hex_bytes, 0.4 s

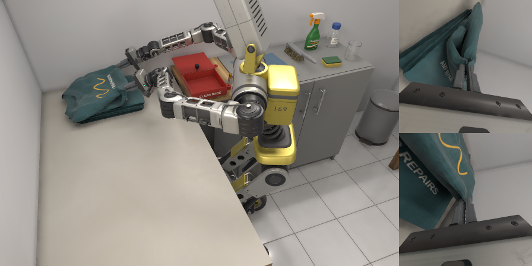R -419 846 1423, -90 42 -9, -42 -91 -4, 4. L -345 845 1227, -89 42 17, -42 -91 8, 7. Base. Camera 1748, -1 68 73, 100 1 0

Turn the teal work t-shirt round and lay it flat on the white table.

9898859177F988D7BCFB997E8218408018A47AFED87F380173A
